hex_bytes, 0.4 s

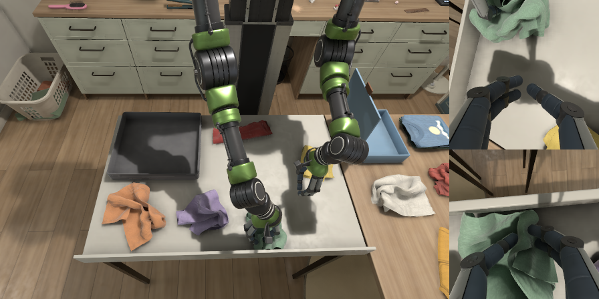R 143 849 221, -4 96 -27, -100 -5 -3, 18, tips 0 -17 146, 12 14 147, -12 22 146. L 286 781 364, -18 92 -35, -27 29 92, 6, tips 0 12 146, 12 -11 147, -12 -11 147. Base. Camera 868, 3 83 55, 100 -3 0

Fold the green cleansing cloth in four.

7FB802803800800800FA88008557FC8007AA7FE800801805800800800800800800F37800800800800800800800800800800800800
